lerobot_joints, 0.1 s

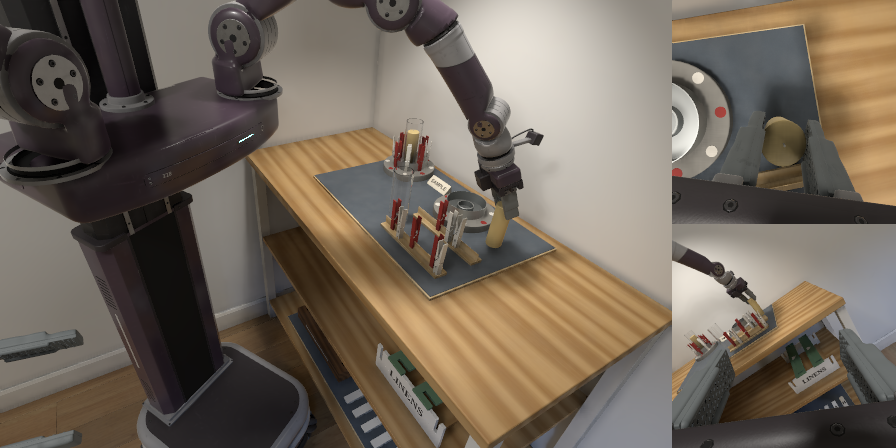R joints 79 56 44 75 -132 -89 -154, 259 -345 1019, 61 79 -7, 72 -58 -38, 94. L joints 22 46 48 47 -25 17 -140, 569 419 946, 32 26 -91, 63 -78 0, 35. Torso joints 851. Base. Camera 625 -408 1408, -42 70 -57, 85 52 2
{"right_j1.pos": 79.4, "right_j2.pos": 55.8, "right_j3.pos": 44.3, "right_j4.pos": 75.1, "right_j5.pos": -132.2, "right_j6.pos": -89.3, "right_j7.pos": -154.1, "right_grip.pos": 100, "left_j1.pos": 21.5, "left_j2.pos": 45.9, "left_j3.pos": 48.3, "left_j4.pos": 46.7, "left_j5.pos": -25.4, "left_j6.pos": 17.0, "left_j7.pos": -139.9, "left_grip.pos": 37, "t1.pos": 851.4, "forward.pos": 0.0, "left.pos": 0.0, "turn_left.pos": 0.0}

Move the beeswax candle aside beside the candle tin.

{"right_j1.pos": 79.4, "right_j2.pos": 55.8, "right_j3.pos": 44.2, "right_j4.pos": 75.1, "right_j5.pos": -132.2, "right_j6.pos": -89.3, "right_j7.pos": -154.1, "right_grip.pos": 100, "left_j1.pos": 21.5, "left_j2.pos": 46.1, "left_j3.pos": 48.5, "left_j4.pos": 46.3, "left_j5.pos": -25.7, "left_j6.pos": 16.8, "left_j7.pos": -139.6, "left_grip.pos": 27, "t1.pos": 851.5, "forward.pos": 0.1, "left.pos": 0.0, "turn_left.pos": 0.0}
